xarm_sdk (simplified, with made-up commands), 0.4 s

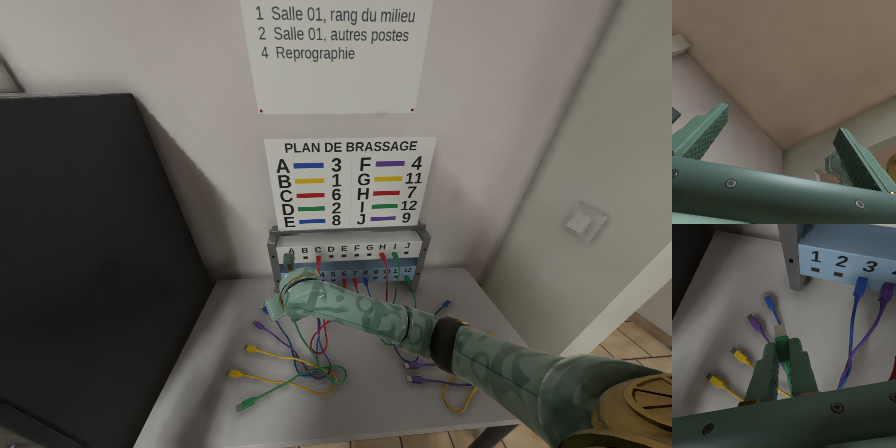R 530 -82 980, 60 10 -79, 16 -99 -1, 13. L 219 349 1301, 0 -14 99, -90 -44 -6, 110. Base. Head -25 32. Camera 125 -38 1467, 77 -36 -53, -42 -91 0
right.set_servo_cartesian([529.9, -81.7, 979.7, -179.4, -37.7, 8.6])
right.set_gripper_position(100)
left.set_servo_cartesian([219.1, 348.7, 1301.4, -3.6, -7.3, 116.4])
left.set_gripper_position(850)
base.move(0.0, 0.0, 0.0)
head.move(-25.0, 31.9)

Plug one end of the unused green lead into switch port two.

right.set_servo_cartesian([589.3, -131.9, 942.3, -179.2, -37.9, -15.5])
right.set_gripper_position(4)
left.set_servo_cartesian([219.3, 348.7, 1301.4, -3.6, -7.3, 116.4])
base.move(0.1, 0.0, 0.0)
